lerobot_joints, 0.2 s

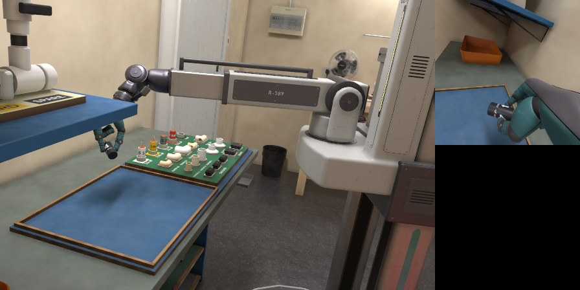R joints -3 89 138 37 -68 -33, 706 172 984, -21 29 -94, 81 59 0, 5, tips 15 28 122, 16 65 123, 7 32 70, -8 28 65, -16 31 56. Torso joints 678. Base. Camera 383 1162 1337, 2 -95 -30, -99 -5 11
{"j1.pos": -3.4, "j2.pos": 88.8, "j3.pos": 138.2, "j4.pos": 37.4, "j5.pos": -68.3, "j6.pos": -33.5, "grip.pos": 6, "thumb_x.pos": 15.4, "thumb_y.pos": 28.5, "thumb_z.pos": 121.5, "index_x.pos": 16.0, "index_y.pos": 65.3, "index_z.pos": 122.6, "middle_x.pos": 6.6, "middle_y.pos": 32.1, "middle_z.pos": 70.0, "ring_x.pos": -8.3, "ring_y.pos": 28.3, "ring_z.pos": 64.9, "little_x.pos": -16.5, "little_y.pos": 30.6, "little_z.pos": 55.9, "t1.pos": 678.0, "forward.pos": 0.0, "left.pos": 0.0, "turn_left.pos": 0.0}

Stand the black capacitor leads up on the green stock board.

{"j1.pos": -0.3, "j2.pos": 89.5, "j3.pos": 100.4, "j4.pos": 30.5, "j5.pos": -63.7, "j6.pos": -30.3, "grip.pos": 0, "thumb_x.pos": 16.9, "thumb_y.pos": 39.6, "thumb_z.pos": 118.4, "index_x.pos": 16.4, "index_y.pos": 55.2, "index_z.pos": 120.4, "middle_x.pos": 6.5, "middle_y.pos": 31.8, "middle_z.pos": 70.3, "ring_x.pos": -8.4, "ring_y.pos": 28.6, "ring_z.pos": 62.8, "little_x.pos": -16.0, "little_y.pos": 30.7, "little_z.pos": 57.3, "t1.pos": 678.1, "forward.pos": 0.1, "left.pos": 0.0, "turn_left.pos": 0.0}
